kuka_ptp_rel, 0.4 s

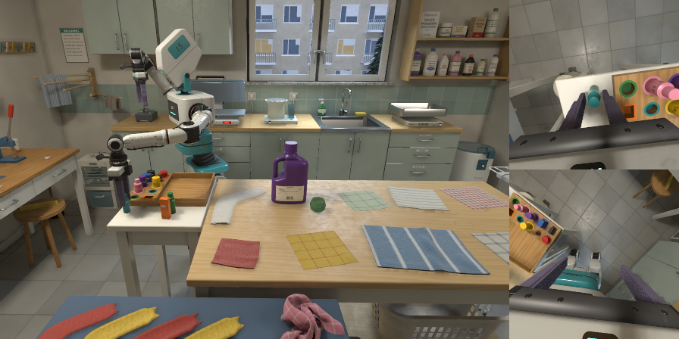R joints 150 27 -100 101 -35 99 -107, 293 -84 386, 0 0 -100, 0 -100 0, 128. L joints 86 61 -88 73 -92 88 -19, 515 467 60, 1 0 -100, -50 -87 -1, 41. Torso joints 375. Base. Camera 620 1790 681, -46 -81 -37, -87 49 0

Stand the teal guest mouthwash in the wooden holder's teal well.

L: PTP_REL {A1 -0.03, A2 -0.07, A3 -0.01, A4 -0.06, A5 -0.04, A6 -0.03, A7 0.03}
L: GRIP(33.1)
